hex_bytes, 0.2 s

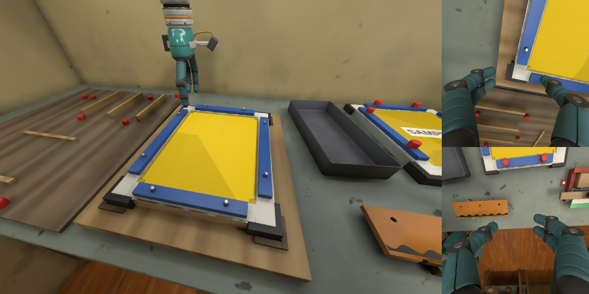R 465 44 52, 0 100 0, 98 0 -19, 60, tips 0 -39 145, 12 38 146, -12 38 146. L -90 161 415, 0 100 2, -4 2 -100, 76, tips 0 51 146, 12 -41 146, -12 -42 147. Base. Head 12 41. Camera 246, 0 66 75, 100 0 0

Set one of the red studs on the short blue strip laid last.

8008008008008008008678008008008008008008008008007B57F38018028037E28C58007B980080085C7FF80085E7FF800800800800800
